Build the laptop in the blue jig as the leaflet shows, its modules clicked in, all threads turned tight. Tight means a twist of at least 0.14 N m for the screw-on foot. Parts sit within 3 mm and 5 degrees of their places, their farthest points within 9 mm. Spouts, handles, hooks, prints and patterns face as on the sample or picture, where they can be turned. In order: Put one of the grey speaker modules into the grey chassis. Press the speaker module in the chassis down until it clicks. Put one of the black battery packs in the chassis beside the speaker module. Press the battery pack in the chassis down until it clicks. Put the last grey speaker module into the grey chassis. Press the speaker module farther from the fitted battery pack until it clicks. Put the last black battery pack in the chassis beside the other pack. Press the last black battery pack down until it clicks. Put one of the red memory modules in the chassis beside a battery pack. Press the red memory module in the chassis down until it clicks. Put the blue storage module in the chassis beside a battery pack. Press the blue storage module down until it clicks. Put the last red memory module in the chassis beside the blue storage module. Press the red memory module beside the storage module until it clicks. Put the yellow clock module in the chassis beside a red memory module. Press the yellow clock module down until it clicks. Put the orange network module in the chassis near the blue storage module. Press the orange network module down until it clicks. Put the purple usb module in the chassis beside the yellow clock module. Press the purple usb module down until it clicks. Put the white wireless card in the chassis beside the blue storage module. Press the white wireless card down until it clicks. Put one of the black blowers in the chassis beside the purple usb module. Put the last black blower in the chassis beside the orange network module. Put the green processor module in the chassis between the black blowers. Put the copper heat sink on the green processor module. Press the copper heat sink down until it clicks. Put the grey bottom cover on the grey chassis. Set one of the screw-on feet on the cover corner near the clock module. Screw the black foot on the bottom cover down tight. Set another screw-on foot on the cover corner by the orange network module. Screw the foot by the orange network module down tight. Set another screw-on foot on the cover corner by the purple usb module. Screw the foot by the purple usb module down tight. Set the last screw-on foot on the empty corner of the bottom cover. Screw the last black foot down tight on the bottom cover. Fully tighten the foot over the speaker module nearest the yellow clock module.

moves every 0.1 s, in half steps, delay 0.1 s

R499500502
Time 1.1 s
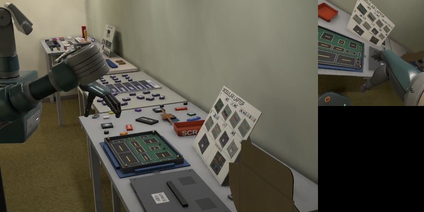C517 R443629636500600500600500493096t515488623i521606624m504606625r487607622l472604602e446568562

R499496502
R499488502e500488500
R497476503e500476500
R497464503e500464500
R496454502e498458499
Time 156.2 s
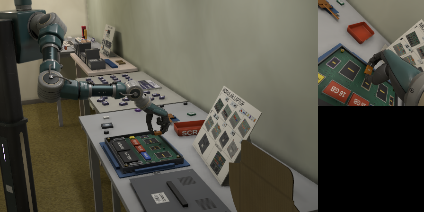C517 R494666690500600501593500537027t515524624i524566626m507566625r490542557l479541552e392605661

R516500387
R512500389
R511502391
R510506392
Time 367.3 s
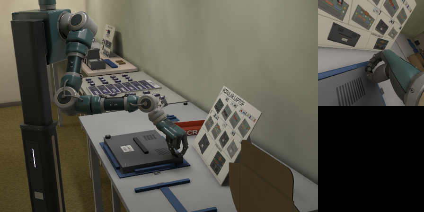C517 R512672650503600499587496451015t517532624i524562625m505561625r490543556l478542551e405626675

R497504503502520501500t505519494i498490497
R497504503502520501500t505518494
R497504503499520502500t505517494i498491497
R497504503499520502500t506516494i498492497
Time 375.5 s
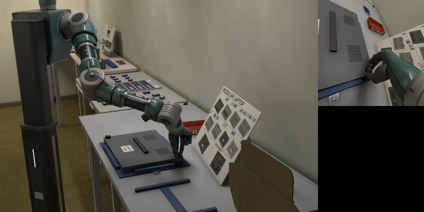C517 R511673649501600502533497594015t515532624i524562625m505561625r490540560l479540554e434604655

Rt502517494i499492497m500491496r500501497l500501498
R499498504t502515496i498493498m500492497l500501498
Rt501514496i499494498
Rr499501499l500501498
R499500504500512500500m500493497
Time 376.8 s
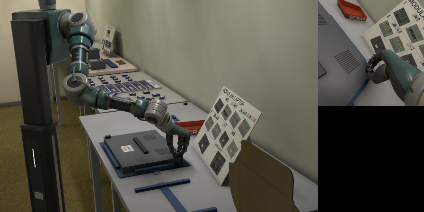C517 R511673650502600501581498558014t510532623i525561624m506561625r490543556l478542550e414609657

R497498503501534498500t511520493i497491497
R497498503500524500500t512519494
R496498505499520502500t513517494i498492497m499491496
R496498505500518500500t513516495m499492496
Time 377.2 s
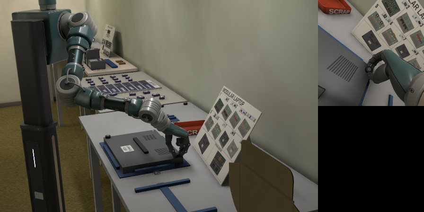C517 R512673650503600501592497538013t509532623i524561625m507560625r490543556l478542550e410610658

R496498505500518500500t514514496i498493498m499493497
R498498506500518500500t514513497m500494498
R499498502500496500500
Rm500493497
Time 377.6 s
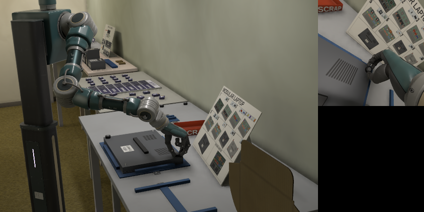C517 R511673650503600501596496527015t513531624i524562625m506561625r490543556l478542550e408611658

hold
hold
hold
R499500504498520499500t505513496i499493498m500495498
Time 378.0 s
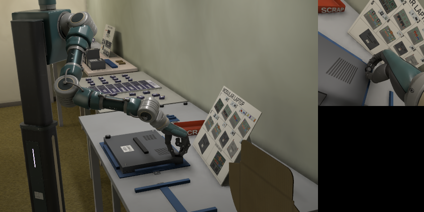C517 R511673650503600501594496533016t517531624i524562625m506561625r490543556l478542550e409610658

R499500504498540499500t504512496i499494498
R499500504500550500500t504511496m500496498
R499500504500552500500t506511497e486532530
R499500504500552500500t507513496i498494498m499494497
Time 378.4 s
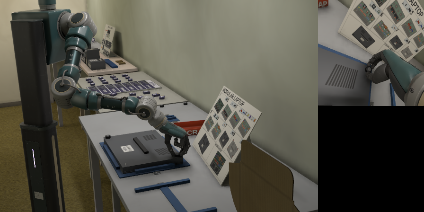C517 R511673650504600500600496504016t514531624i524562625m506561625r490543556l478542550e405614661

R498500506500548500500t508518494i498491497m499492497
R499500504500532500500t508520493m499491496
Rt508521493i498489496m500490496
hold
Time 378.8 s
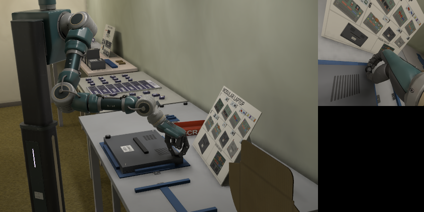C517 R511673650504600500598496481015t514531624i524562625m505561625r490543556l478542550e403619667

hold
Rt505511497i499495498m500495498
R499498504t500500499i500501500m499500500
R499496504t500499500m499501500
R500494503t501499500i500502500m500501500
R499492502t501499500i500502500m500502500
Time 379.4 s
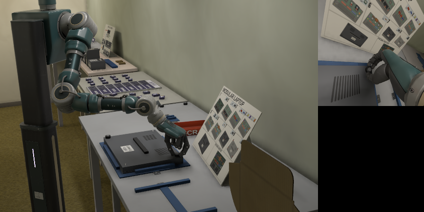C517 R512672650504600500598496481019t513529624i524563625m505562625r490543556l478542550e403619667

R499492502t501498500i500503500m500503500
Rt501495500i500504500m500506499r500499504l500499503
Rt501496501i500504501m501505500r500499503
Rm501504500r500498507l501498506
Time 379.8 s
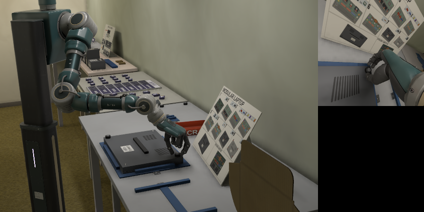C517 R512671650504600500598496481027t514525624i524568625m506568625r490542558l478541553e403619667

Rr500499504l500499503
hold
Rr500500502l500500502
Rr500500502
R499500502r500500502
Rr500500502l501500502
R499498502r500500502
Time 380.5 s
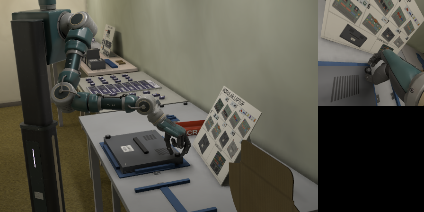C517 R512672650504600500598496481030t515524625i524569626m506569625r490541565l478540558e403619667

R499498502
Rl500499501
hold
R499496502
R499490502
R500480510t500496500i500505500m500505500
R501468524499498502500t500490500i500510500m500510500
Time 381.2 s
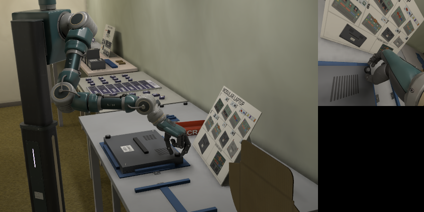C517 R511670650504600500598496481030t515524625i524569626m506569625r490541566l478539560e403619666

R503466551499490502500t500485500i500515500m500515500
R506472582500480500500t500482500i500517500m500517500
R507482606500472500500t500481500i500518500m500518500
R507490619500468500500t500485500i500514500m500514500
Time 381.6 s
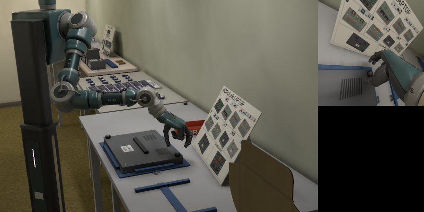C517 R512665661504600500599496490064t515508625i524587626m506587625r490541566l478539560e403619667

R507496622499466502500i500508499
R507500622500466503500
R510500621502466501500
R509500620502466501500
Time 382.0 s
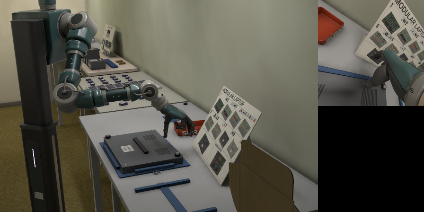C517 R513664685502600500599498513087t515495625i524597625m506598625r490541566l478539560e407621668

R507500622502466501500
R507500622502466501500e546518516
R507500622500466500500
R507500622500466500500
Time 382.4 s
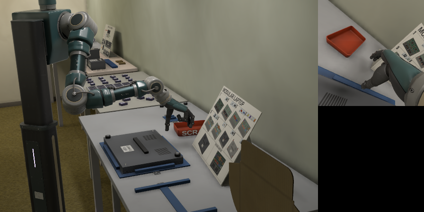C517 R514664709502600501593498536087t515495625i524598625m506598625r490541566l478539560e415624671

R507500622499466502500
R509500620500468503500
R509498620502468501500
R506500620502466501500
